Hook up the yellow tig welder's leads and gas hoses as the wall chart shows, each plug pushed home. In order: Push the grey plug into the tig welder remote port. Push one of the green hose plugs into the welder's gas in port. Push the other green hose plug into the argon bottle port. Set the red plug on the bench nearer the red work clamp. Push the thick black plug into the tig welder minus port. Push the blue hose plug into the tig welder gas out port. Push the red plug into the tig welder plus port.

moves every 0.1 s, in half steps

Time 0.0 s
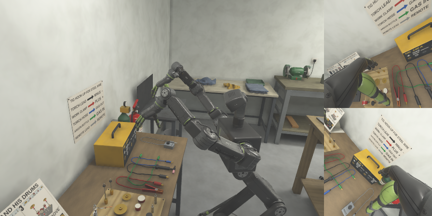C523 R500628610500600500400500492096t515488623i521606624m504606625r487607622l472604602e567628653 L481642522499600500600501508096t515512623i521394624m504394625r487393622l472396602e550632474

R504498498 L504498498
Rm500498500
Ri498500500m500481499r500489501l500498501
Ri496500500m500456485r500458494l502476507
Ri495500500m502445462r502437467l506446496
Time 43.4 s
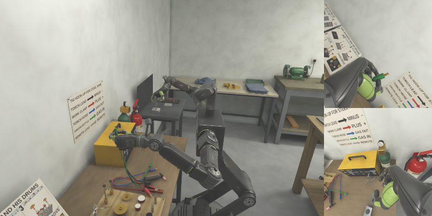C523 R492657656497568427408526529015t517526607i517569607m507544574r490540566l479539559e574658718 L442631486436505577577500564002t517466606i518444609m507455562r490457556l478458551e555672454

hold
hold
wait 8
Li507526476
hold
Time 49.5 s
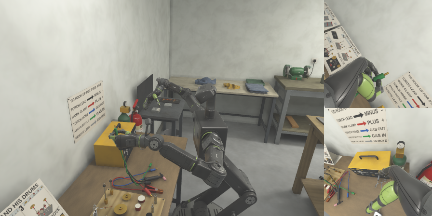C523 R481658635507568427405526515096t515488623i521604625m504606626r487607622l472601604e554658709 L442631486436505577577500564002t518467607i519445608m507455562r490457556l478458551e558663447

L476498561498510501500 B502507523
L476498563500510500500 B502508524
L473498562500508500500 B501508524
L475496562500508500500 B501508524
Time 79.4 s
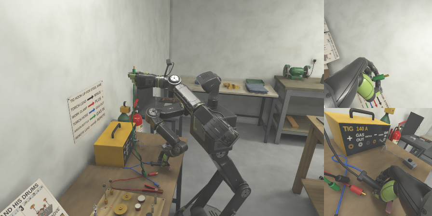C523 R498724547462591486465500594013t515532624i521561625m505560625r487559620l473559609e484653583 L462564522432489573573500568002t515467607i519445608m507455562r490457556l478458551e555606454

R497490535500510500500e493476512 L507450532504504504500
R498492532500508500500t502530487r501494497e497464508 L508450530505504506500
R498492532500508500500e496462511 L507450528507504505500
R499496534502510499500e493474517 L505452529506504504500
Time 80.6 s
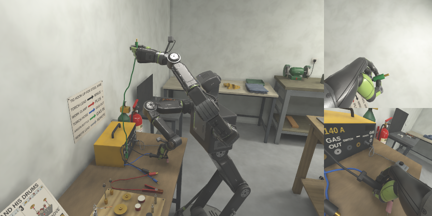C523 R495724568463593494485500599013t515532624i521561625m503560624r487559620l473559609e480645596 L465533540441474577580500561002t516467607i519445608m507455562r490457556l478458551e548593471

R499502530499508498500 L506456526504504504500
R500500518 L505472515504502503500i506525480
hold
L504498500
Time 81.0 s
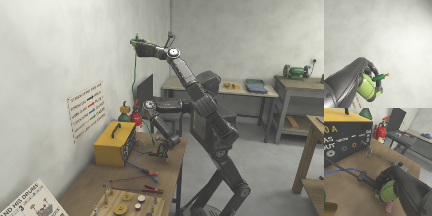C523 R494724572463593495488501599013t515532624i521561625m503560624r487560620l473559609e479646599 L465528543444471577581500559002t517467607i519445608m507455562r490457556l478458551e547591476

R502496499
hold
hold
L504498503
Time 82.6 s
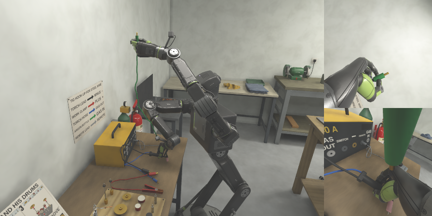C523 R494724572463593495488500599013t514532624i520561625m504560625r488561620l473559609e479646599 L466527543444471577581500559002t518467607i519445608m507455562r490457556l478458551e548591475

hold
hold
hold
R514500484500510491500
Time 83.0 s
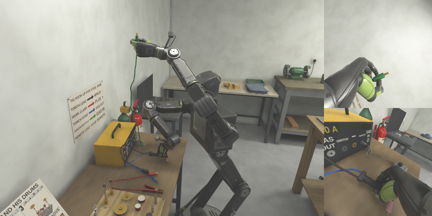C523 R494724572463593495488500599013t514532624i520561625m504560625r487561620l473559609e479646599 L466527543444471577581500559002t518467607i519445608m507455562r490457556l478458551e548591475

R526502467500520482500
R535502458500526478500
R537504457499526476500
R534510461500524478500
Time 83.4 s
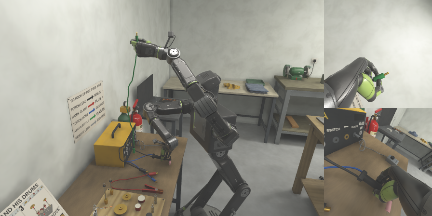C523 R501725564477597501505501600013t515533624i520561625m504560625r487561620l473559609e480650595 L465528543444471577581500559002t518467607i519445608m507455562r490457556l478458551e548591475

R527518469500518482500
R516522483499510489500
R508524494498504496500
R503524501
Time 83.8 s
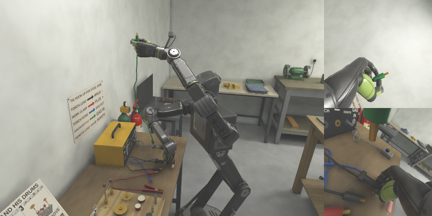C523 R505730560486599502514500599013t515533624i519561625m504560625r488560620l473559609e481655593 L466527543444471577581500559002t518467607i519445608m507455562r490457556l478458551e548591475

R501520502
R501512502
hold
hold
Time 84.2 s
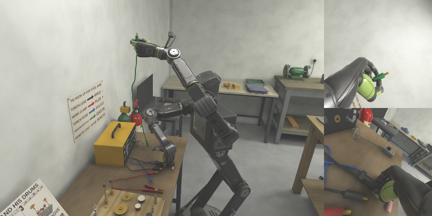C523 R505734560486599502514500599013t515533624i519561625m504560625r488560620l473559609e481657592 L466527543444471577581500559002t518467607i519445608m507455562r490457556l478458551e548591475

hold
hold
hold
hold
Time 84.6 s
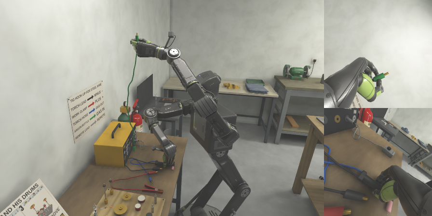C523 R505733560486599502514500599013t515533624i519561625m504560625r488560620l473559609e481657592 L466527543444471577581500559002t518467607i519445608m507455562r490457556l478458551e548591475

R500496500
hold
hold
hold
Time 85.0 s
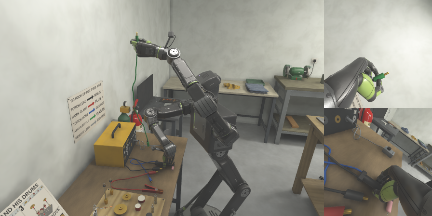C523 R505733559486599502514500599013t515533624i519561625m504560625r488560620l473559609e481657592 L466527543444471577581500559002t518467607i519445608m507455562r490457556l478458551e548591475

hold
hold
Ri501480492m500493497r500497499
hold
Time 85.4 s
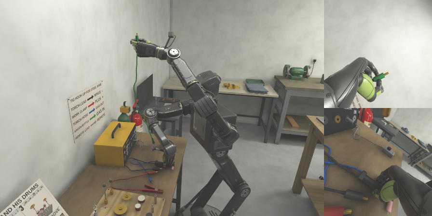C523 R505733559486599502514500599013t515533624i520561625m504560625r487560620l473559609e481657592 L466527543444471577581500559002t518467607i519445608m507455562r490457556l478458551e548591475

hold
Ri498483493
Lt501479484i506525481
hold
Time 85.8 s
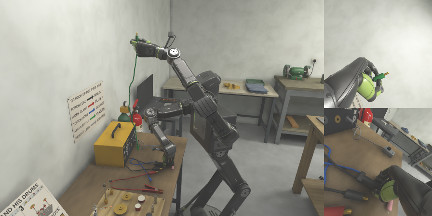C523 R505733559486599502514500599013t515533624i523560625m504560625r487561620l473559609e481657592 L466527543444471577581500559002t518467607i519445608m507455562r490457556l478458551e548591475

hold
hold
hold
hold
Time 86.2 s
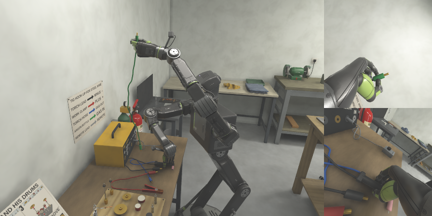C523 R505733559486599502514500599013t515533624i523560625m504560625r487561620l473559609e481657592 L466527543444471577581500559001t517465606i518444610m507455562r490457556l478458551e548591475

hold
Lt503481486i507527478
hold
hold
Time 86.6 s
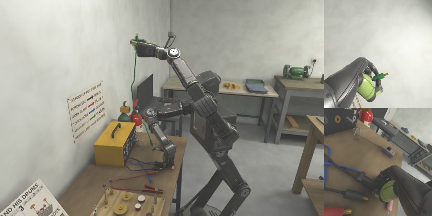C523 R505733559486599502514500599013t515533624i523560625m504560625r487561620l473559609e481657592 L466527543444471577581500559001t517465606i518444610m507455562r490457556l478458551e548591475

hold
hold
Ri498482492m500492496
hold
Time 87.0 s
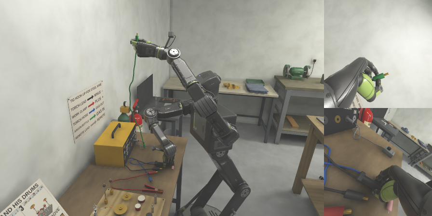C523 R505733559486599502514500599013t515533624i523560625m504560625r487561620l473559609e481657592 L466527543444471577581500559001t517465606i518444610m507455562r490457556l478458551e548591475

hold
hold
hold
hold
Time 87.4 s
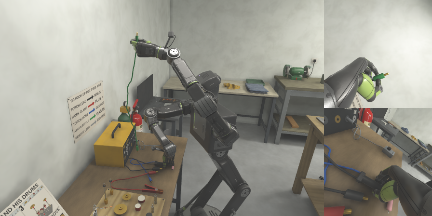C523 R505733559486599502514500599013t515532624i523560625m503560625r487561620l473559609e481657592 L466527543444471577581500559001t517465606i518444610m507455562r490457556l478458551e548591475

hold
hold
hold
hold
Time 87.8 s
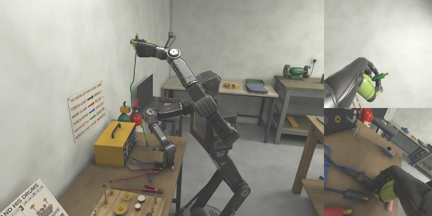C523 R505733559486599502514500599013t515532624i523560625m503560625r487561620l473559609e481657592 L466527543444471577581500559001t517465606i518444610m507455562r490457556l478458551e548591475

Lt503481487i507527477
hold
hold
hold
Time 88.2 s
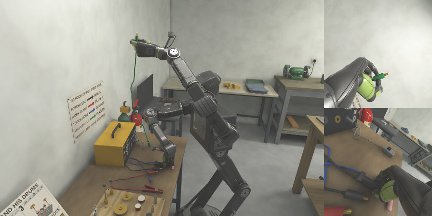C523 R505733559486599502514500599013t515532624i523560625m503560625r487561620l473559609e481657592 L466527543444471577581500559001t517465606i518444610m507455562r490457556l478458551e548591475

hold
hold
hold
hold
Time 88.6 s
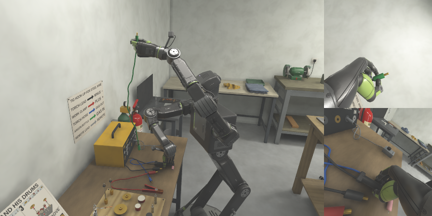C523 R505733559486599502514500599013t515532624i523560625m503560625r487561620l473559609e481657592 L466527543444471577581500559001t517465606i518444610m507455562r490457556l478458551e548591475

hold
hold
hold
hold
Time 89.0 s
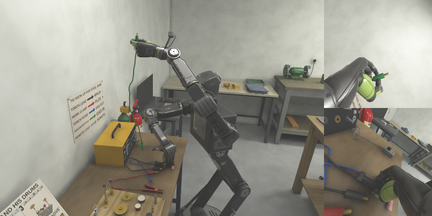C523 R505733559486599502514500599013t515532624i523560625m503560625r487561620l473559609e481657592 L466527543444471577581500559001t517465606i518444610m507455562r490457556l478458551e548591475

Rt504530487i497481492m501492496
hold
hold
Lt502481488
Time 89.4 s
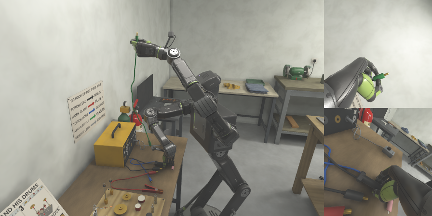C523 R505733559486599502514500599013t516532624i522560625m504560624r487560620l473559609e481657592 L466527543444471577581500559001t517465606i518444610m507455562r490457556l478458551e548591475

hold
hold
Rt502523491i499485494m500494497r501498500
Rt501508498i499495498m500498499r500499500
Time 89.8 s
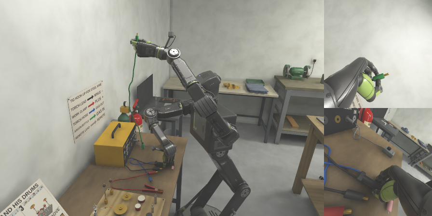C523 R505733559486599502514500599013t516532624i522560625m504560624r487560620l473559609e481657592 L466527543444471577581500559001t516466606i518444610m507455562r490457556l478458551e548591475

Rt500499500i500501500m500501500r500501500l500501500
Rt500497500i500503500m500503500r500503500l500504500
Rt500496500i500505500m500505500r500505500l500506500
Rt500492500i500509500m500510500r500509500l500512500
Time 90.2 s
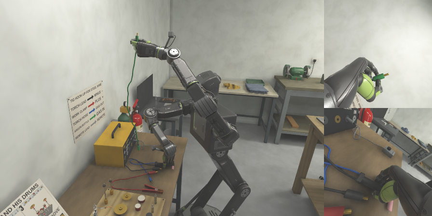C523 R505733559486599502514500599021t515528624i522564625m504564625r487564621l473562609e481657592 L466527543444471577581500559001t516466606i518444610m507455562r490457556l478458551e548591475

Rr500507501
Rt500496500i500504501m500504501l500507500
hold
Rt500501500i499499500
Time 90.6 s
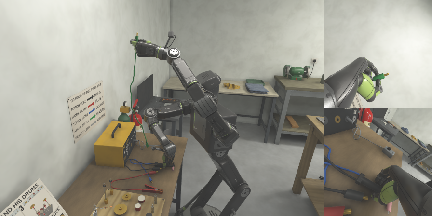C523 R505733559486599502514500599033t515522624i522571626m504571625r487571622l473572609e481657592 L466527543444471577581500559001t516466606i518444610m507455562r490457556l478458551e548591475

hold
hold
R503496501 Li507527476
R503478501
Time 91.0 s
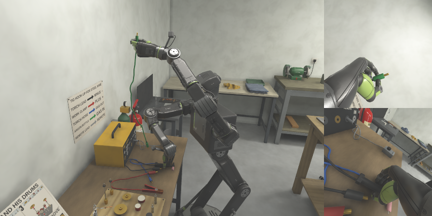C523 R505733559486599502514500599032t515523624i521570625m504570626r487571622l473572609e481657592 L466527543444471577581500559001t516466606i518444610m507455562r490457556l478458551e548591475

R501456502
R496438506498498501500 L504498503
R489430514496490502500
R472430534491478504500
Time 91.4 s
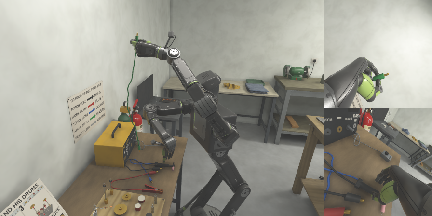C523 R504721560485599500511501599032t515523624i521570625m504570626r487571622l473572609e480649596 L466528543444471577581500559001t516466606i518444609m507455562r490457556l478458551e548591475

R457432553485466505500e494406579
R447434564481458507500e507380595 Lt504481489
R446434567482456509500e516398615
R444434563482456509500e523434638
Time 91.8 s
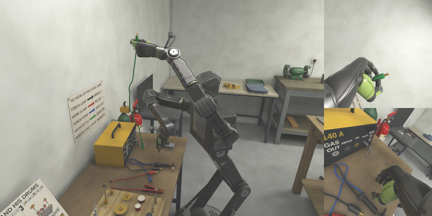C523 R493707572482597483481514597032t515523624i521570625m504570626r487571622l473572609e480628616 L466527543444471577581500559001t517466606i518444609m507455562r490457556l478458551e548591476

R445434561481456507500
R445428556479452508500
R447424551478448511500
R451420544477446512500
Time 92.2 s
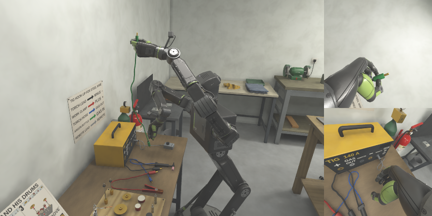C523 R481692583487592463448526581032t515523624i521570625m504570626r487571622l473572609e492623652 L465528543444471577581500559001t517466606i518444609m507455562r490457556l478458551e548592476

R453418536477444512500
R458416528475442512500
R460416522475442512500
R460414518475442512500
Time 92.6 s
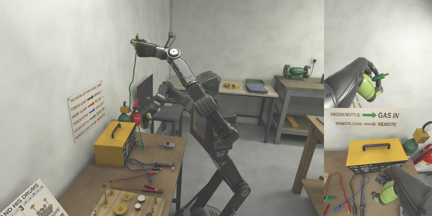C523 R471674590500582443418532547032t515523624i521570625m504570626r487571622l473572609e512634678 L466527544444471577581500559002t517466606i518444609m507455562r490457556l478458551e547592476

R461414515475442512500
R462418514475444512500
R465422515478446513500 Li507527475
R470436512481456512500
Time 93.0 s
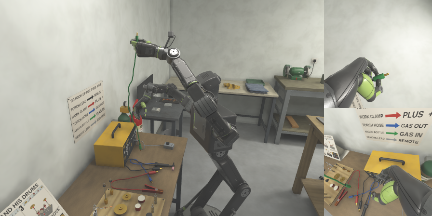C523 R464656593520572434405530504032t515523624i521570625m504570626r487571622l473572609e519640684 L465528543444471577581500559002t517466606i519444609m507455562r490457556l478458551e547592476

R479450508486466507500
R490472503491480504500
hold
hold
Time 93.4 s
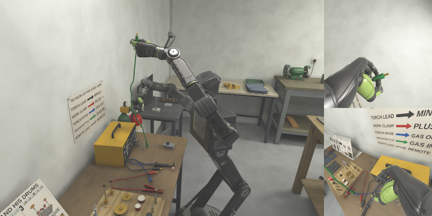C523 R460650594528568432404526486032t515523624i521570625m504570626r487571622l473572609e518640684 L465528543444471577581500559002t517466606i519444609m507455562r490457556l478458551e548592476

hold
hold
hold
R505498497
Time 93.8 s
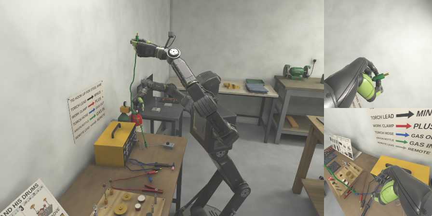C523 R461650594528568432404526486032t515523624i521570625m504570626r487571622l473572609e519640684 L466528543444471577581500559002t517466606i519444609m507455562r490457556l478458551e548592476

R504498496
hold
R504498498
hold
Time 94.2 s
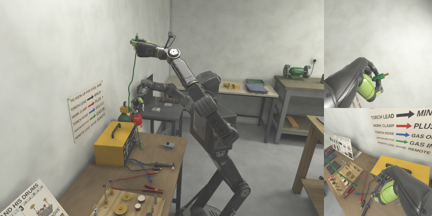C523 R461650594528568432404526486032t515523624i521570625m504570626r487571622l473572609e518640684 L465528543444471577581500559002t517466606i519444609m507455562r490457556l478458551e548592476

hold
hold
L504498496 B500500499
L505498491 B500499498
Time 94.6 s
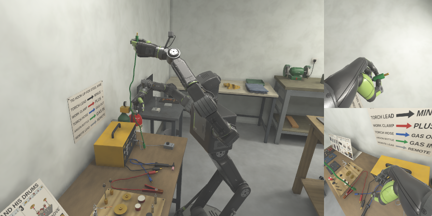C523 R461650594528568432404526486032t515523624i521570625m504570626r487571622l473572609e519640684 L465528543444471577581500559002t517466606i519444609m507455562r490457556l478458551e547592475

L506498486500498500500 B500499496
L507498483500496500500 B499498493
L508498480500496500500 B499497491
L511498477500496500500 B499497490
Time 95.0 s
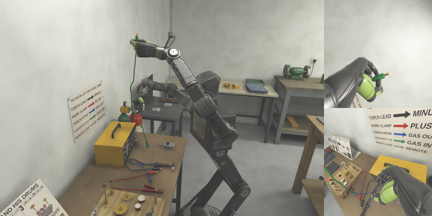C523 R461650597527568432404526488032t515523624i521570625m504570626r487571622l473572609e521640686 L465528543444471577581500559002t517466606i519444609m507455562r490457556l478458551e547592475

L509496473500496500500 B499497488
L507498465500494500500e514500484 B499496486
L510498462500494500500 B499495485
L513498462500494500500 B499495483
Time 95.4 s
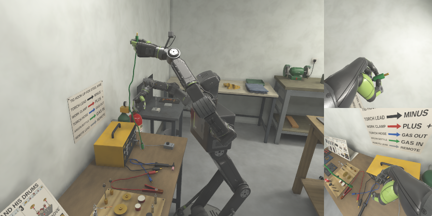C523 R463650603524568431404526492032t515523624i521570625m504570626r487571622l473572609e526640690 L466528543444471577581500559002t517466606i519444609m507455562r490457556l478458551e546592475

L513498458500492500500 B499495482
L514496455500492500500 B498495480
L512498452500492500500 B498494479
L514498451500492500500 B498493478
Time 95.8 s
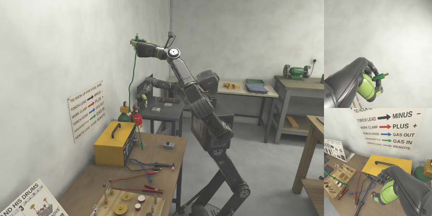C523 R465650613520568429403526498032t515523624i521570625m504570626r487571622l473572609e533640695 L466528543444471577581500559002t517466606i519444609m507455562r490457556l478458551e543594474

L513498449500490500500 B498493478
L513498449500490500500 B498493477
L514498446500490500500 B498493476
L515496444500490500500 B498493476
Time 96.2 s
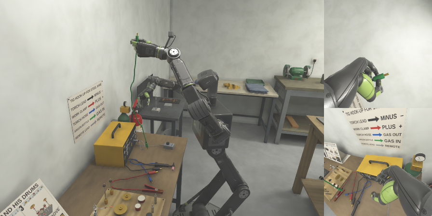C523 R469650624515568428404526504032t515523624i521570625m504570626r487571622l473572609e542640702 L466528543443471577581500559002t517466606i519444609m507455562r490457556l478458551e540595475

L515498444500490500500 B498493476
L516498443501490502500 B498493476
L515498444500490500500e522508473 B498493475
L513496445500492500500e523508475 B498493475
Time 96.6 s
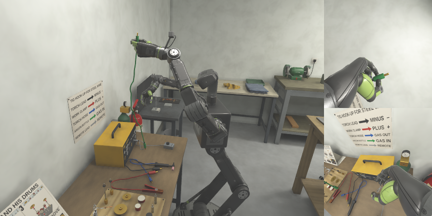C523 R473650635510568427404526511032t515523624i521570625m504570626r487571622l473572609e552640707 L466528543443471577581500559002t517466606i519444609m507455562r490457556l478458551e538597475

L513498445500492500500 B498493476
L512498447500490500500 B498494477
L513498449500490500500 B499494478
L513498449500492500500 B499494478
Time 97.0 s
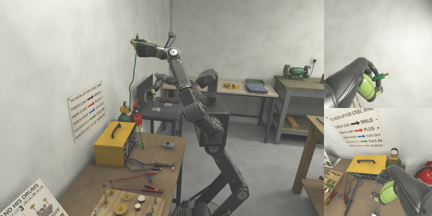C523 R478650646505568427405526518032t515523624i521570625m504570626r487571622l473572609e562640712 L466528543443471577581500559002t517466606i519444609m507455562r490457556l478458551e535599477

L512498452500492500500 B498494479
L509498455500492500500 B498494480
L513496458500492500500 B499494482
L513496462500494500500 B499495484
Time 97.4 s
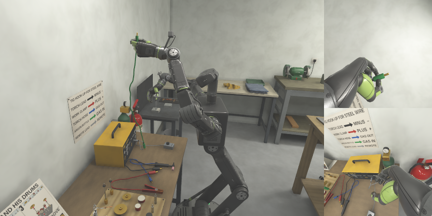C523 R483650654500568427406526524032t515523624i521570625m504570626r487571622l473572609e571640716 L466527543443471577581500559002t517466606i519444609m507455562r490457556l478458551e532601478

L508498467500494500500 B499496485
L506500466500494500500 B499496486
L506500468 B499496488
L507498474500496500500 B499497490
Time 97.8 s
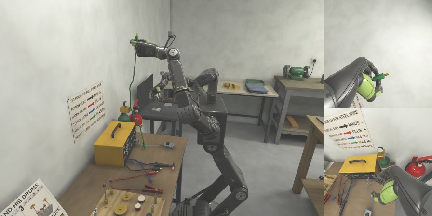C523 R487650660497568427407526528032t515523624i521570625m504570626r487571622l473572609e577640718 L465528543444471578581500559002t517466606i519444609m507455562r490457556l478458551e530603479

L506496481 B499498491
L506498486500498500500 B499498493
L505498487500498500500 B500499495
L505498491
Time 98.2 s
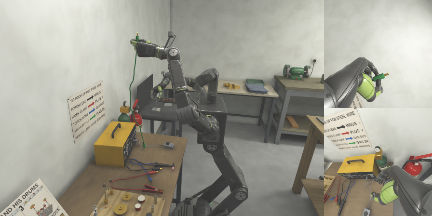C523 R489650663496568427408526530032t515523624i521570625m504570626r487571622l473572609e580640719 L466527544444471578581500558002t517466606i519444609m507455562r490457556l478458551e529604480

hold
hold
hold
hold
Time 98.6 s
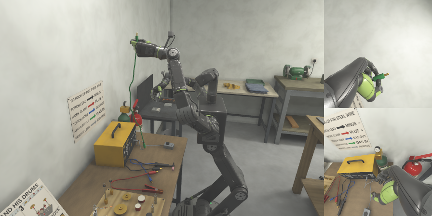C523 R489650663496568427408526530032t515523624i521570625m504570626r487571622l473572609e580640719 L465528543444471578581500559002t517466606i519444609m507455562r490457556l478458551e529604480

hold
hold
hold
hold
